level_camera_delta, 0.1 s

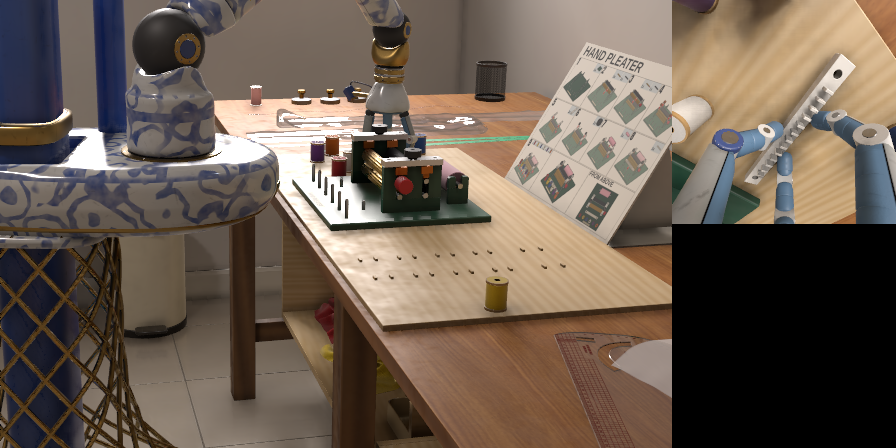R 107 512 2169, -2 100 -1, 90 3 44, 39, tips 0 -9 146, 31 22 147, -30 18 147. Base. Camera 1338, 1 29 96, 100 -2 0

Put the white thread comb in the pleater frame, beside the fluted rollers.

R500474496500501500485t500509495i499496500m504491498 B500500500
